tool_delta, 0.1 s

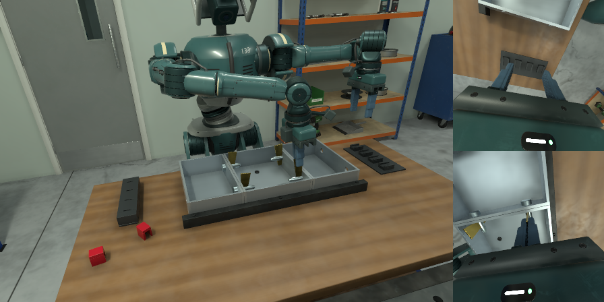R 186 389 703, 8 100 5, 25 2 -97, 2. L 418 302 863, -1 100 -1, -25 1 97, 60. Base. Camera 489, -2 44 90, 100 5 0

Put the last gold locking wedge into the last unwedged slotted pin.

R500499503497500500498 L500500500 B500500500
